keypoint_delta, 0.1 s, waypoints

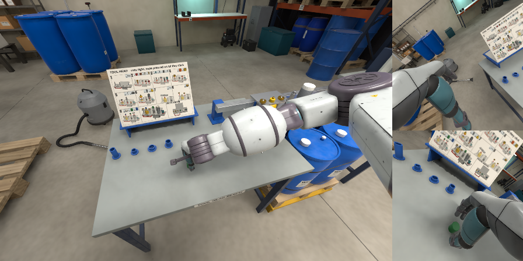R -33 602 410, 0 100 -1, -27 1 96, 57, tips 22 20 153, 33 96 155, 9 97 154. L -649 213 267, 0 100 1, 25 1 -97, 119, tips 21 14 152, 30 -130 154, 6 -130 154. Base. Head -14 44. Camera 647, 0 69 72, 100 0 0

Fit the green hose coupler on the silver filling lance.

R500514501498499506501499492t500504500i500495500m500496500 L500500501499499499501501499t500500500 B500500500 E498500
